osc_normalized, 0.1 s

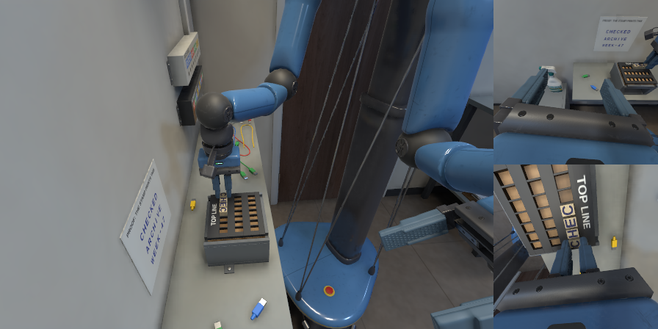R 488 49 117, 1 0 -100, 93 -36 1, 17. L 402 455 292, 84 -33 -42, -43 -89 -16, 94. Base. Camera 620 515 552, -32 -74 -59, -91 42 -3

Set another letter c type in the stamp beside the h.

[0.001, 0.001, -0.005, 0.000, 0.000, 0.000, 0.31, 0.000, 0.000, 0.000, 0.000, 0.000, 0.000, -1.00, 0.000, 0.000, 0.000]
